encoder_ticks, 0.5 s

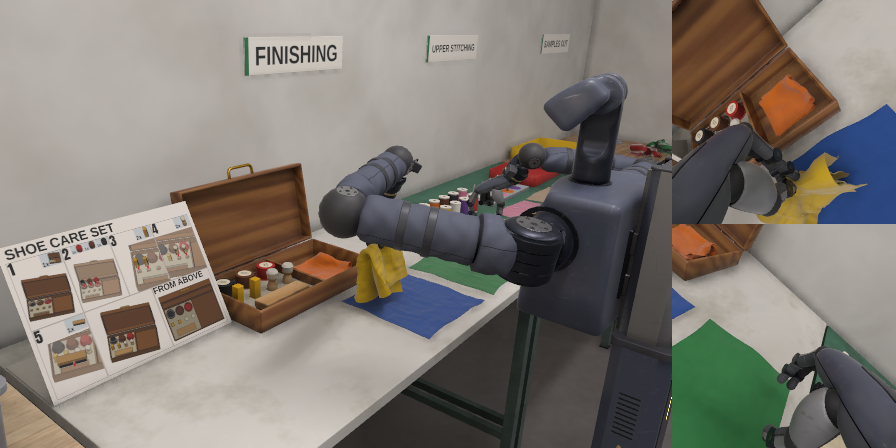R joints 108 92 -99 133 -107 67 -141, 426 -343 142, 1 0 -100, 100 10 1, 51, tips 15 14 124, 23 80 125, 6 80 125, -10 40 66, -22 39 60. L joints 98 33 -86 109 77 -91 78, 498 81 157, -26 -1 -97, -97 -4 26, 0, tips 14 -38 124, 24 -47 125, 6 -49 126, -10 -43 56, -22 -42 51. Torso joints 598. Base. Camera -308 1199 680, 61 -72 -33, -76 -65 3
3273,3100,923,3561,832,2806,440,51,15,14,124,23,80,125,6,80,125,-10,40,66,-22,39,60,3165,2424,1065,3286,2929,1013,2930,0,14,-38,124,24,-47,125,6,-49,126,-10,-43,56,-22,-42,51,598,0,0,2048

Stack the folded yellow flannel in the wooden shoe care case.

3273,3100,923,3561,832,2805,440,51,15,14,124,23,80,125,6,80,125,-10,40,67,-21,39,60,3149,2403,1059,3231,2917,1032,2893,0,20,-74,105,18,-30,116,4,-29,113,-10,-43,56,-22,-42,51,598,0,0,2048
